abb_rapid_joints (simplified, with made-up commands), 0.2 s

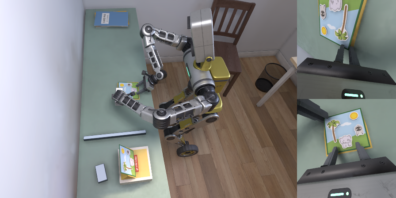R joints 107 16 -122 130 -136 83 128, 409 -57 19, 71 -3 -70, -4 -100 0, 55. L joints 95 22 -108 72 124 -51 33, 544 3 25, 5 -54 -84, 10 84 -54, 16. Torso joints 309. Base. Camera 506 768 1142, -12 -54 -83, -99 13 6
T_ROB_R: MoveAbsJ [107.0,15.6,-122.3,130.2,-135.8,82.8,127.7], v10, fine, tool0;
T_ROB_R: g_MoveTo 55.5;
T_ROB_L: MoveAbsJ [95.3,21.7,-107.5,72.3,123.6,-51.4,33.4], v10, fine, tool0;
T_ROB_L: g_MoveTo 16.0;
Set_torso [308.9];
Set_base [0.0,0.0,0.0];

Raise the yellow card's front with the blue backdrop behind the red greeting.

T_ROB_R: MoveAbsJ [106.9,15.5,-122.5,130.0,-135.6,82.6,127.5], v10, fine, tool0;
T_ROB_R: g_MoveTo 55.6;
T_ROB_L: MoveAbsJ [93.1,23.5,-105.1,72.5,125.1,-50.6,30.2], v50, fine, tool0;
